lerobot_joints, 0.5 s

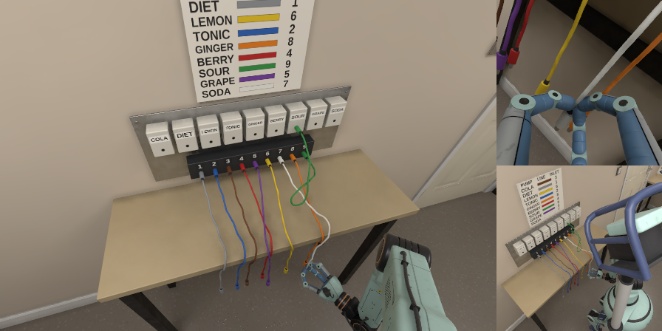R joints 47 105 85 108 99 -107, 356 -139 592, 91 41 -3, 41 -91 9, 1, tips 0 -15 133, 6 2 134, -4 2 133. Torso joints 262. Base. Camera 52 187 1515, 69 -20 -69, -28 -96 0
{"j1.pos": 46.6, "j2.pos": 104.5, "j3.pos": 84.7, "j4.pos": 107.6, "j5.pos": 99.1, "j6.pos": -107.3, "grip.pos": 1, "thumb_x.pos": 0.0, "thumb_y.pos": -14.8, "thumb_z.pos": 132.8, "index_x.pos": 5.9, "index_y.pos": 1.7, "index_z.pos": 133.8, "middle_x.pos": -4.1, "middle_y.pos": 2.3, "middle_z.pos": 133.3, "t1.pos": 262.2, "forward.pos": 0.0, "left.pos": 0.0, "turn_left.pos": 0.0}

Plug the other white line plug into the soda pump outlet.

{"j1.pos": 47.6, "j2.pos": 103.7, "j3.pos": 86.2, "j4.pos": 106.4, "j5.pos": 99.2, "j6.pos": -108.0, "grip.pos": 1, "thumb_x.pos": 0.0, "thumb_y.pos": -4.3, "thumb_z.pos": 125.7, "index_x.pos": -9.1, "index_y.pos": -5.3, "index_z.pos": 120.5, "middle_x.pos": 9.8, "middle_y.pos": -5.6, "middle_z.pos": 120.7, "t1.pos": 262.1, "forward.pos": 0.1, "left.pos": 0.0, "turn_left.pos": 0.0}
